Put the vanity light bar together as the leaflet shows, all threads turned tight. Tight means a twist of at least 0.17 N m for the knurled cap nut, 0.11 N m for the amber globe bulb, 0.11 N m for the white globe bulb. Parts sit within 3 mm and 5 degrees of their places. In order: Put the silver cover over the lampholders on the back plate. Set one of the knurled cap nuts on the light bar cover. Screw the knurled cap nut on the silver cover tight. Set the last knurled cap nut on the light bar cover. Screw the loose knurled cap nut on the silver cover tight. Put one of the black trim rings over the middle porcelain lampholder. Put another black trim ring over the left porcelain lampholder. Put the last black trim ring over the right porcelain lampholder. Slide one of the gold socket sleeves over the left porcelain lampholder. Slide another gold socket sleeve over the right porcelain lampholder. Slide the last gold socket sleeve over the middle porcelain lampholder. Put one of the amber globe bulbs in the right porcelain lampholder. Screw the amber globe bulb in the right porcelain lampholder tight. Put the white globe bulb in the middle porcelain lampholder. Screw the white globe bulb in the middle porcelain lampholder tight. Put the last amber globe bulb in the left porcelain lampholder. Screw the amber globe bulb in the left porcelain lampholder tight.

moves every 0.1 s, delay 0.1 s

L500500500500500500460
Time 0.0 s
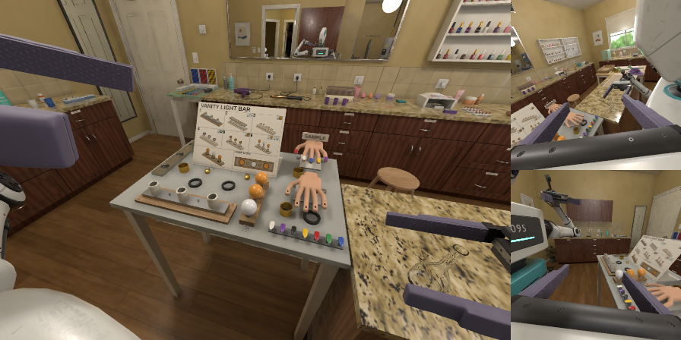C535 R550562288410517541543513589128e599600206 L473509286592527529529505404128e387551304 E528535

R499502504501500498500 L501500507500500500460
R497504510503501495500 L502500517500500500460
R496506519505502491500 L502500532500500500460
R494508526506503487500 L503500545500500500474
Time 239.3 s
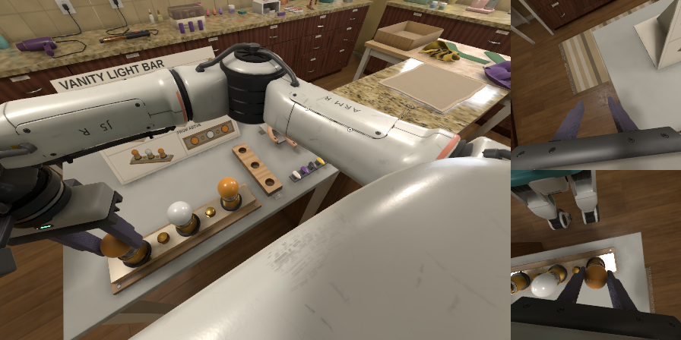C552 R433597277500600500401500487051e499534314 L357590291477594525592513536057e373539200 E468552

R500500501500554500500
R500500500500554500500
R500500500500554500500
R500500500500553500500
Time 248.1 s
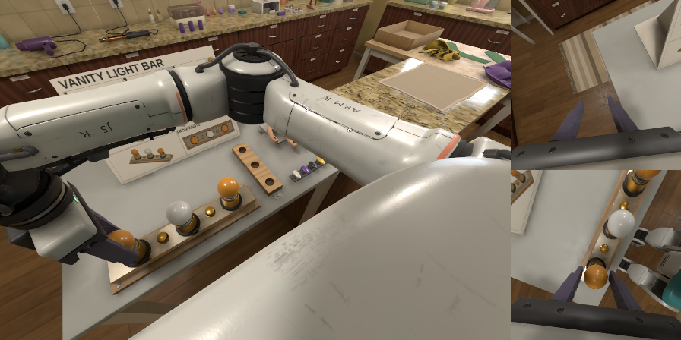C552 R433598277500600500575500434063e499534314 L357589291477594525592513536057e373539200 E468552

R500500500500448500500
R500500500500447500500
R500500500500446500500
R500500500500446500500
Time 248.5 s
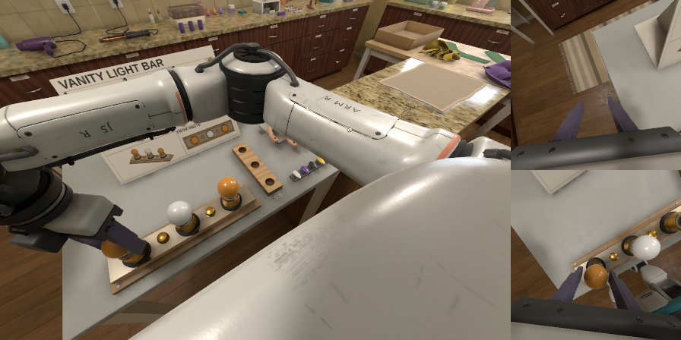C552 R433598277500600500600500499063e499534314 L357589291477594525592513536057e373539200 E468552

R500500500500446500500
R500500500500446500500
R500500500500446500500
R500500500500446500500e501504501
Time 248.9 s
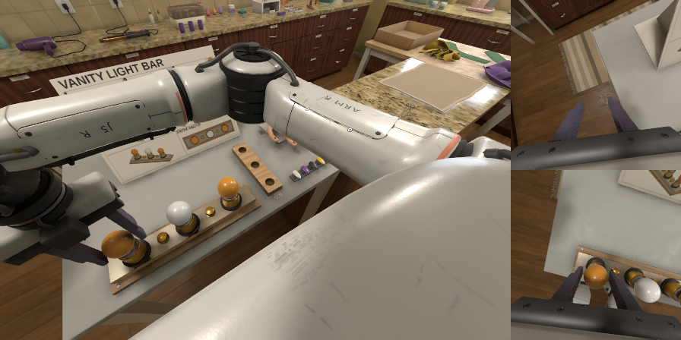C552 R433598277500600500576500565063e499533314 L357589291477594525592513536057e373539200 E468552

R500500500500447500500
R500500500499447499500
R500500500500446499500
R500500500500446500500
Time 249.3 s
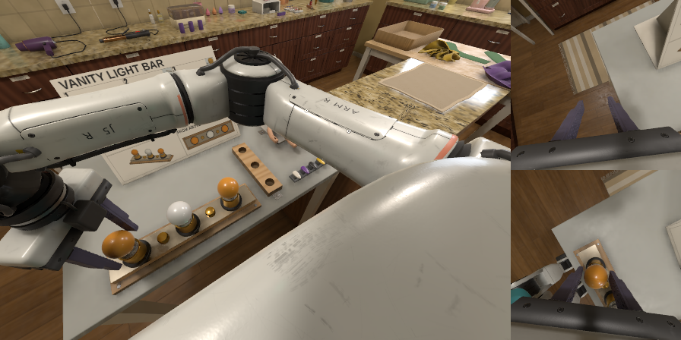C552 R433598277500600500494500600063e499535314 L357590291477594525592513536057e373539199 E468552

R500500500500446500500
R500500500500446500500
R500500500500446500500
R500500500500447500500
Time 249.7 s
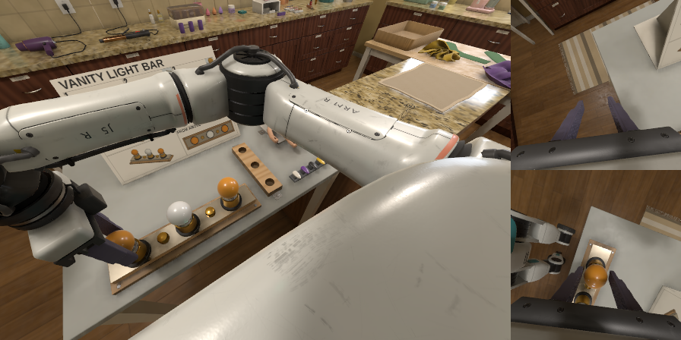C552 R433598277500600500423500563063e499534313 L357590291477594525592513536057e373539199 E468552

R500500500499447499500
R500500500500446499500
R500500500500446500500
R500500500500446500500
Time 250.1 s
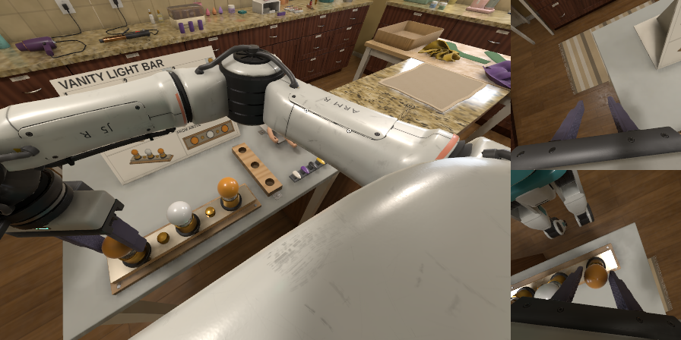C552 R433598277500600500401501487063e499534313 L357590291477594525592513536057e373539199 E468552

R500500500500446500500
R500500500500446500500e500504500
R500500500500446500500
R500500500500447499500
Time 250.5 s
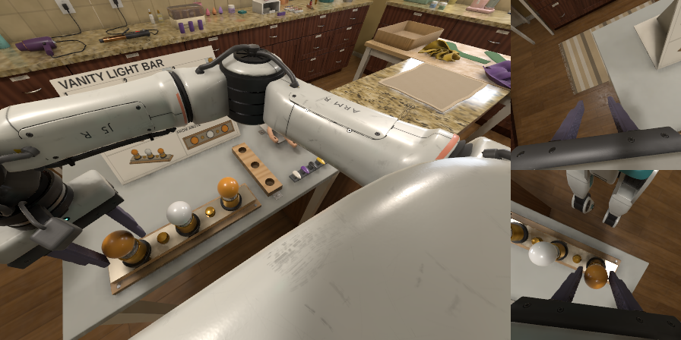C552 R433597277500600500442500418063e499534314 L357589291477594525592513536057e373539200 E468552

R500500500500447499500
R500500500500449500484
R500500500500465500500
R500500500500484500500
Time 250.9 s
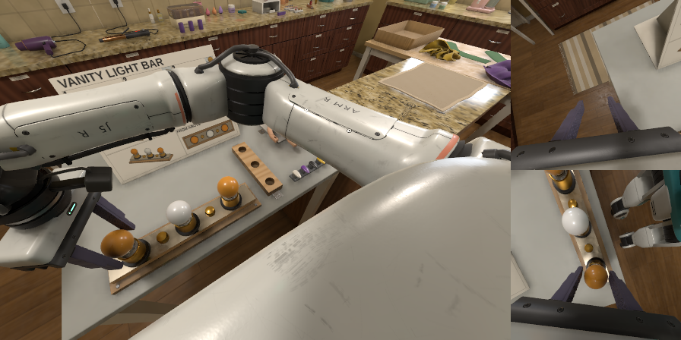C552 R433597277500600500518500402063e499534313 L357589291477594525592513536057e373539200 E468552

R500500500500494500500
hold
hold
hold
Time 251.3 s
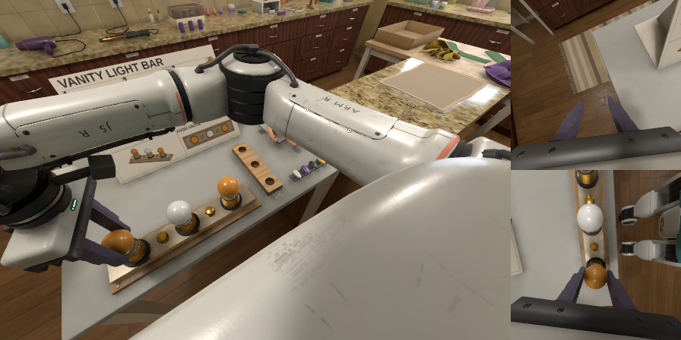C552 R433597277500600500533500406051e499534313 L357589291477594525592513536057e373539200 E468552

R500500500500501500495
hold
hold
R500500500500523500500
R500500500500546500500
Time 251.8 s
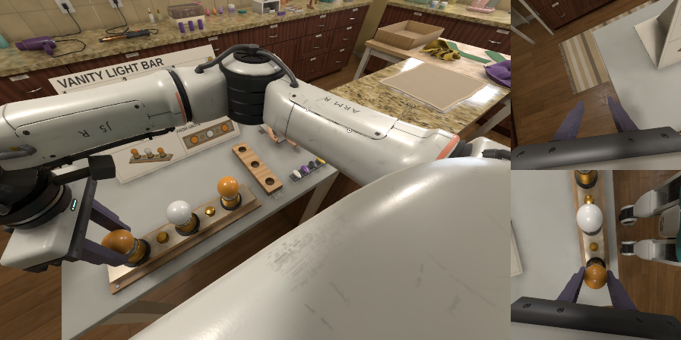C552 R433597277500600500532500405051e499534313 L357589291477594525592513536057e373539200 E468552

R500500500500554500500
R500500500500554500500
R500500500500554500500
R500500500500555500500
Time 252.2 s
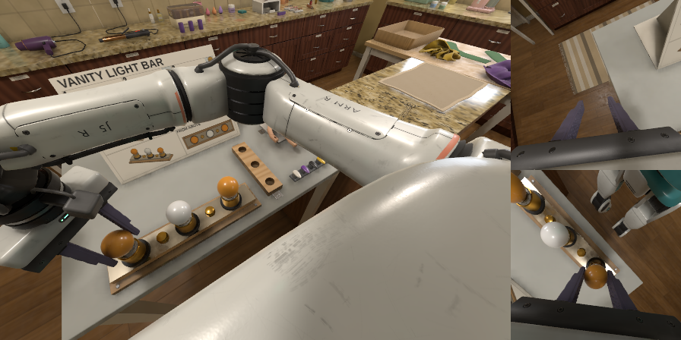C552 R433597277500600500459500409051e499534313 L357589291477594525592513536057e373539200 E468552

R500500500500555500500
R500500500501555500500
R500500500501555500500e500504500
R500500500500554500500
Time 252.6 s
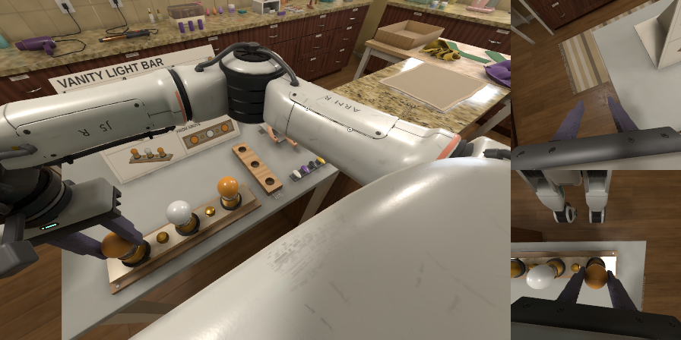C552 R433597277500600500409500460051e499533313 L357589291477594525592513536057e373539200 E468552

R500500500500554500500
R500500500500555500500
R500500500500555500500
R500500500500555500500
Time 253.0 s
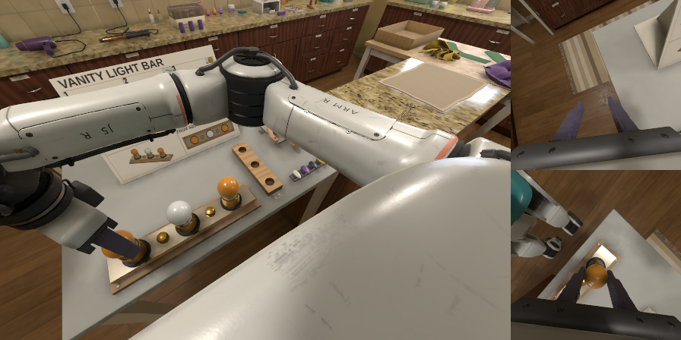C552 R433598277500600500413500550051e499535313 L357589291477594525592513536057e373539200 E468552

R500500500500555500500
R500500500500555500500
R500500500501554500500
R500500500501554500500
